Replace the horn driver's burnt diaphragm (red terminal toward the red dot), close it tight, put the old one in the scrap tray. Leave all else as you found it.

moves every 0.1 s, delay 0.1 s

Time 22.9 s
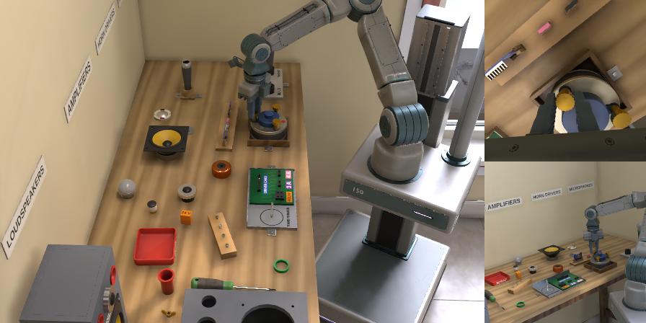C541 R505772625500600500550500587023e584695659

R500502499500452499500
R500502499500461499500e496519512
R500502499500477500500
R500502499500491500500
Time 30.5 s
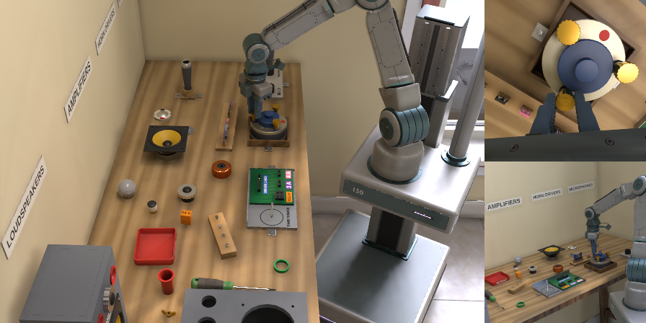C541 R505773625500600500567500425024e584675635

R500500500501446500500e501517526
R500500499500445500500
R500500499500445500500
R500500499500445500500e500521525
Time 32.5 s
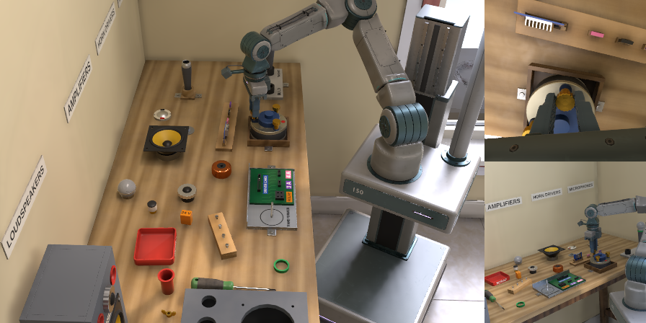C541 R505770625500600500478500597024e583703665

R498486477500547500500e496471475
R497494470500551500500e492472472
R497499467500553500500
R497500466500553500500
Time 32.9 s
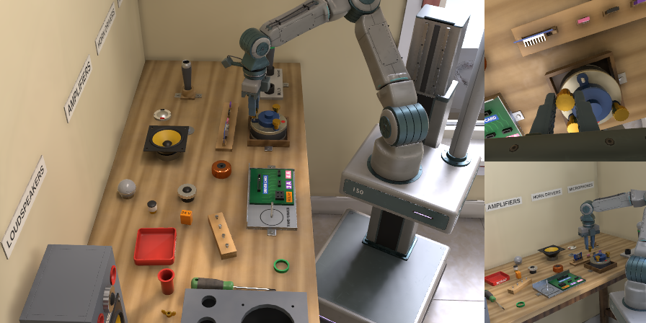C541 R505764616500600500537500593024e582692656

R497503468500554500500
R497507472499554500500
R497513476499553501500e492483469
R498518481500553501500e491488472
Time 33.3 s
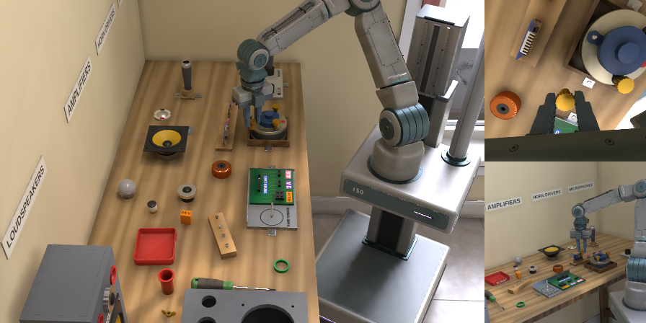C541 R503766602500600500592500540024e578680640

R498524485500553500500e488491474
R499529489500553500500e487494477
R499531492500550500500e485497481
R500530493499543500500e485500484
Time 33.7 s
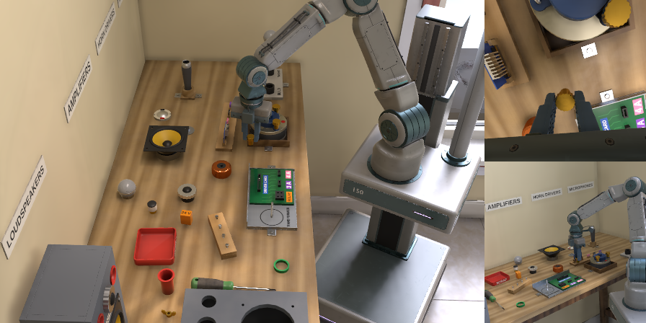C541 R503776596500600500593500464024e573677629

R500524496500527500500e488502491
R500516499500511501500
R500508500
R500502500500500500500
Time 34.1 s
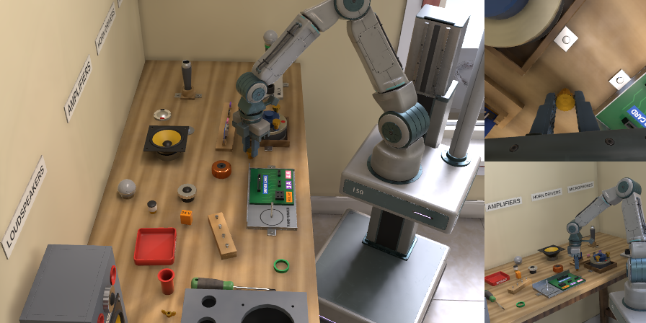C541 R502786594500600500571500429024e568677625

hold
hold
R500500500500500500512
hold
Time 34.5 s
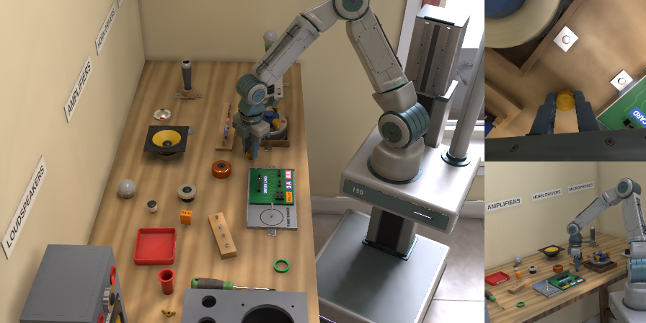C541 R502787594500600500571500429024e567678625

hold
hold
R501496500500501500500
R501490500500502500500
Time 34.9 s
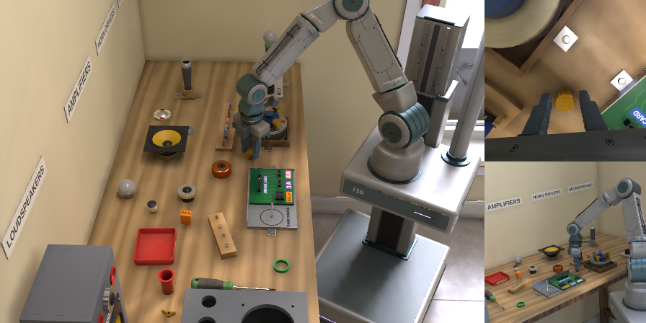C541 R502787594500600500570500429036e567678625

R501484501500514500500
R502479502500533500500
R503477503500547500500e517484479
R504477503500553500500e517485479
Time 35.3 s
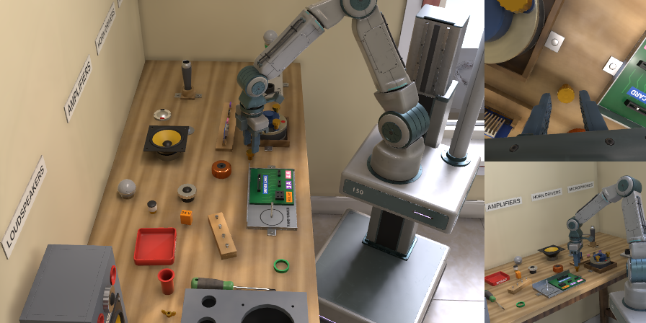C541 R503780594500600500544500410036e571674621

R504480505499555500500e516487479
R504481505499555500500e515488479
R506483506500554500500e515490481
R507486507500554500500e514491483
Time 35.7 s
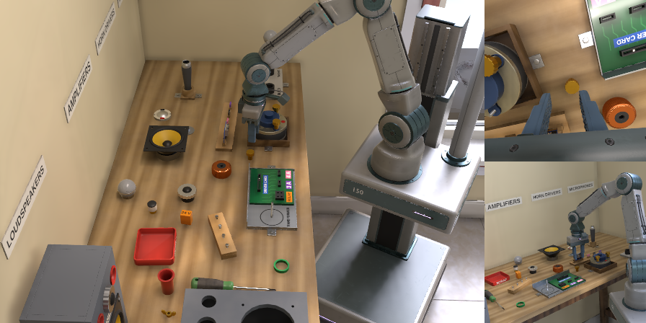C541 R505771596500600500467500406036e578668612

R509489509500555500500e514492485
R510492511500555500500e513493487
R512494512500555500500e513494488
R513497513499554500500e513495489
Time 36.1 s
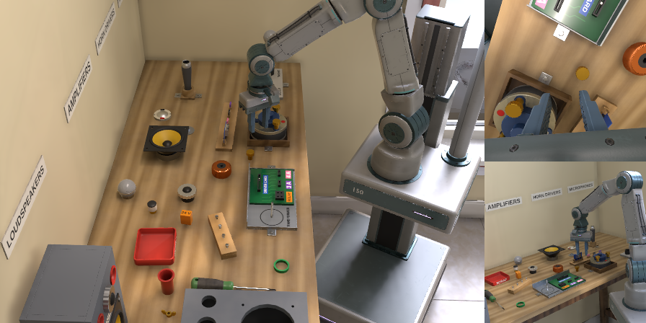C541 R509767600500600500409500458036e584665605

R514499514499554500500e512496491
R514499515500555500500e512496492
R515500515500555500500e512496493
R515500515500554500500
